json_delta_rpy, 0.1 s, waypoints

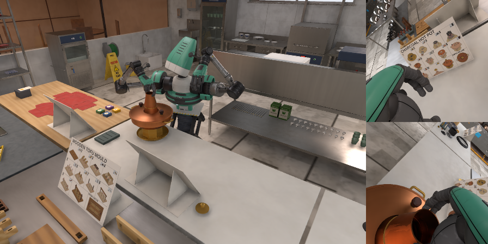R 345 -151 333, -1 0 -100, 35 94 -1, 54, tips 15 11 124, 24 79 126, 7 80 125, -10 42 56, -22 42 51. L 424 212 452, 0 -1 -100, -99 17 0, 42, tips 15 -18 124, 24 -75 125, 6 -76 126, -10 -40 66, -21 -40 59. Base. Camera 1790 575 981, -83 -28 -48, -31 95 0

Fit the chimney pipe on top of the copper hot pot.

{"right": {"position": {"x": -0.2, "y": 0.1, "z": 0.3}, "rotation": {"roll": -0.1, "pitch": 0.1, "yaw": 0.0}, "grip": 0.41, "thumb": {"thumb_x": 0.0, "thumb_y": 6.0, "thumb_z": 0.0}, "index": {"index_x": 0.0, "index_y": -3.0, "index_z": 0.0}, "middle": {"middle_x": 0.0, "middle_y": -3.0, "middle_z": 0.0}, "ring": {"ring_x": 0.0, "ring_y": 1.0, "ring_z": -1.0}, "little": {"little_x": 0.5, "little_y": -0.4, "little_z": 0.3}}, "left": {"position": {"x": -0.7, "y": 0.0, "z": 0.3}, "rotation": {"roll": 0.0, "pitch": -0.2, "yaw": 0.0}, "grip": 0.37, "thumb": {"thumb_x": 0.0, "thumb_y": -5.0, "thumb_z": 0.0}, "index": {"index_x": 0.0, "index_y": 2.0, "index_z": 0.0}, "middle": {"middle_x": 0.0, "middle_y": 3.0, "middle_z": 0.0}, "ring": {"ring_x": -0.1, "ring_y": 0.1, "ring_z": 0.0}, "little": {"little_x": 0.3, "little_y": -0.1, "little_z": 0.0}}, "base": {"forward": -0.1, "left": 0.3, "turn_left": 0.0}}
